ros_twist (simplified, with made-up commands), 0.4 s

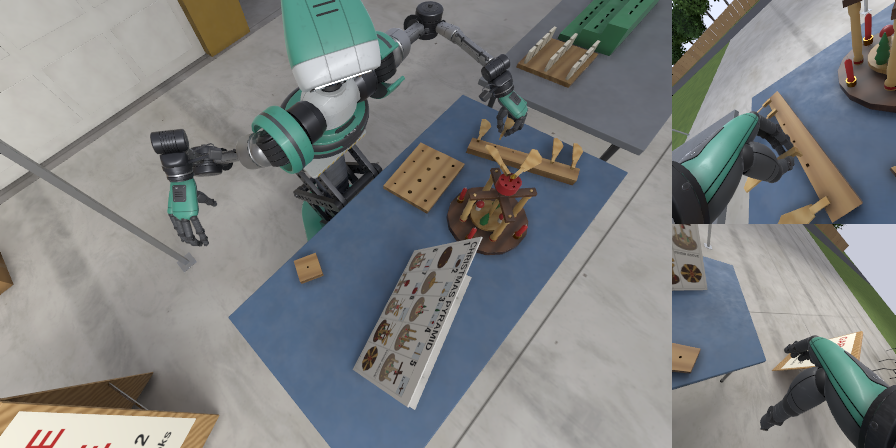R 111 -508 1075, 0 0 -100, 67 -74 0, 96, tips 15 -12 123, 21 106 124, 4 106 125, -13 107 122, -28 104 102. L 467 424 872, 2 -4 -100, -99 -15 -1, 5, tips 15 -36 124, 24 -57 125, 6 -57 125, -10 -42 56, -22 -41 52. Base. Camera 686 -471 1744, -41 24 -88, 70 70 -13

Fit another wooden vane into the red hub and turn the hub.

right_twist: {linear: {x: 0.000, y: 0.000, z: 0.000}, angular: {x: 0.00, y: 0.00, z: 0.00}}
right_gripper: {position: 0.096}
right_thumb: {thumb_x: 0.000, thumb_y: 0.000, thumb_z: 0.000}
right_index: {index_x: 0.000, index_y: 0.000, index_z: 0.000}
right_middle: {middle_x: 0.000, middle_y: 0.000, middle_z: 0.000}
right_ring: {ring_x: 0.000, ring_y: 0.000, ring_z: 0.000}
right_little: {little_x: 0.000, little_y: 0.000, little_z: 0.000}
left_twist: {linear: {x: 0.076, y: -0.120, z: 0.170}, angular: {x: 0.05, y: -0.04, z: -0.89}}
left_gripper: {position: 0.000}
left_thumb: {thumb_x: 0.000, thumb_y: 0.000, thumb_z: 0.000}
left_index: {index_x: 0.000, index_y: 0.000, index_z: 0.000}
left_middle: {middle_x: 0.000, middle_y: 0.000, middle_z: 0.000}
left_ring: {ring_x: 0.000, ring_y: 0.000, ring_z: 0.000}
left_little: {little_x: -0.001, little_y: -0.002, little_z: -0.002}
cmd_vel: {linear: {x: 0.000, y: 0.000}, angular: {z: 0.000}}
